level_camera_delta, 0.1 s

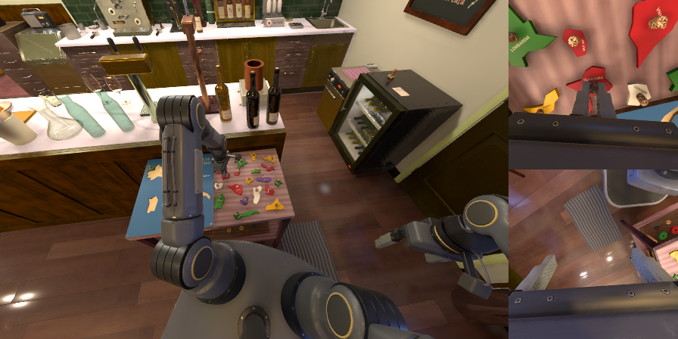R 390 479 89, 0 100 0, -96 0 28, 110. L -157 738 516, 0 100 0, -24 0 -97, 10. Base. Camera 766, 0 81 59, 100 0 0

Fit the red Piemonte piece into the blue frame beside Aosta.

R500500500500500500500 L499494500500500500496 B500500500
